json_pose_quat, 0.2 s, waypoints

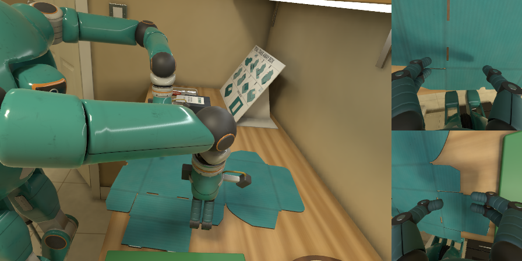R 561 -198 56, 3 28 -96, -3 -96 -28, 45, tips 0 -32 130, 12 31 131, -12 31 131. L 432 89 43, 5 -10 -99, -2 -99 10, 99, tips 0 60 146, 12 -55 147, -12 -58 146. Base. Camera 516 -632 466, 2 89 -46, 99 3 11
{"right": {"position": [0.561, -0.198, 0.056], "rotation": [0.140, -0.990, 0.015, -0.013], "gripper": 0.045, "thumb": [0.000, -0.032, 0.130], "index": [0.012, 0.031, 0.131], "middle": [-0.012, 0.031, 0.131]}, "left": {"position": [0.432, 0.089, 0.043], "rotation": [0.050, 0.998, -0.011, 0.024], "gripper": 0.099, "thumb": [0.000, 0.060, 0.146], "index": [0.012, -0.055, 0.147], "middle": [-0.012, -0.058, 0.146]}, "base": [0.000, 0.000, 0.000]}

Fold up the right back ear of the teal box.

{"right": {"position": [0.584, -0.178, 0.013], "rotation": [0.153, -0.988, 0.019, -0.008], "gripper": 0.046, "thumb": [0.000, -0.032, 0.129]}, "left": {"position": [0.486, 0.035, 0.032], "rotation": [0.019, 0.997, -0.018, 0.066], "gripper": 0.100, "thumb": [0.000, 0.059, 0.146], "index": [0.012, -0.058, 0.146], "middle": [-0.012, -0.057, 0.147]}}
